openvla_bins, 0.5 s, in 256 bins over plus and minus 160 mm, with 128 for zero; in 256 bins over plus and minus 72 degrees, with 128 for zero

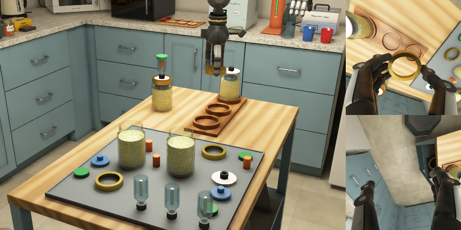R 542 -436 1709, -1 92 40, -60 32 -74, 126, tips 0 -75 145, 23 74 147, 0 74 147, -23 74 147. L 145 -163 1401, -1 92 39, -1 39 -92, 68, tips 0 46 144, 23 -34 146, 0 -40 146, -23 -32 146. Base. Camera 615, 1 -92 -40

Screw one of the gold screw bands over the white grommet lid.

128 128 128 128 128 128 255 128 128 128 128 128 128 128 128 128 128 128 128 170 97 215 129 91 112 108 128 128 128 128 128 128 128 128 128 128 128 128 128 128 128
